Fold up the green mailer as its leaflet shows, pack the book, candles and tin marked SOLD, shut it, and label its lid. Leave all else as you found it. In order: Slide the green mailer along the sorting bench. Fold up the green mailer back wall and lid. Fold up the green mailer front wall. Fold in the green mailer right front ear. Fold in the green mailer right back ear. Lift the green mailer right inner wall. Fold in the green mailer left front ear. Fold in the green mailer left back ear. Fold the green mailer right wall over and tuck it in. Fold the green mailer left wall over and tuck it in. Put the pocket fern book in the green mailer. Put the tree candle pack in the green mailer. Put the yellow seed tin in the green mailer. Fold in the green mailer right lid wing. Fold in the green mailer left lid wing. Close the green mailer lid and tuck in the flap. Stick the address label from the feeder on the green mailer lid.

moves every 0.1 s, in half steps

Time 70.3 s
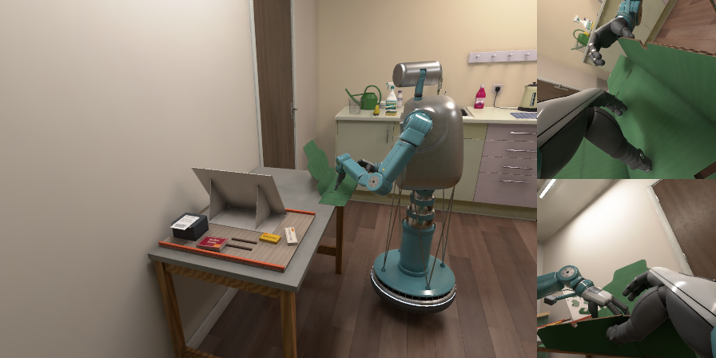C521 R623677711438521425431439540060t514506624i521581625m504582625e734660725 L591692693471595514463502407091t515507624i521400625m504401625e619654600

R425496529497490474500t503514500
R426514531498494476500t502514500
R433528527502496478500t501513500 L501528497t503492502
R458524518501498486500t500512500 Li504499501
Rt498509500 Lt503492502i504500501
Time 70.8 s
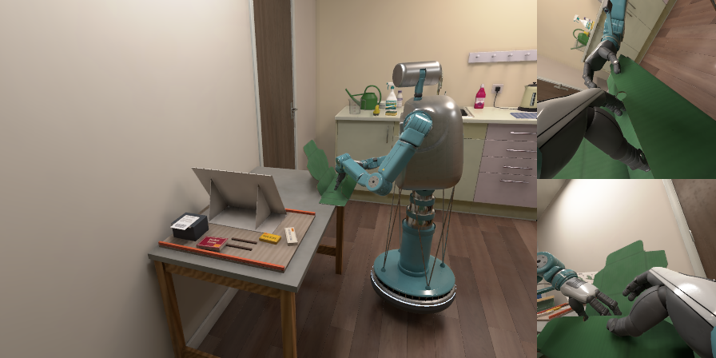C521 R609680716447530421420452536051t519515625i521581625m504582625e721660742 L590692693471595513463502407091t515506624i521400625m504401625e619654600

Rt496507499 Lt503492502
Rt495505499
R499504503501500502500i500497500m500497500
R522490495501504511500t496503500i500498500m500499500 Li503502500
R548480483501508520500t497507499i500496500m500498499 Lt504491501
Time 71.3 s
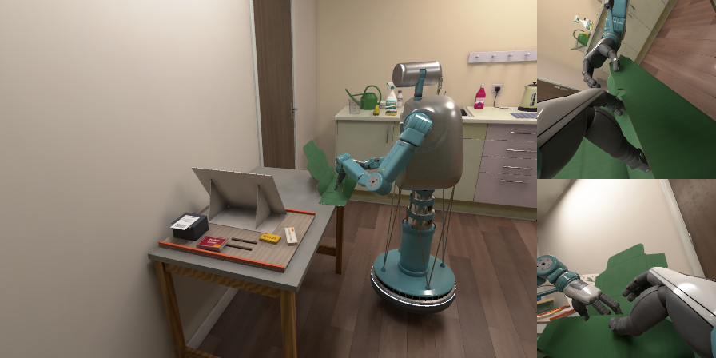C521 R612678715444528422423449537046t518519624i521579625m504580625e723660740 L591692693471595514463502407092t514507624i522398625m504401625e619654600

R566486476501510527500t498510498i500493499m500496499e559500423 Li502504501
R572496477500508525500t497496500i500499500m500497500
R566496487500502509500t497492501 Li502506502
R560492497498492492500t497490501 Lt505490502i501506501
R556488506496486480500t499497500i500501500 Li501507501
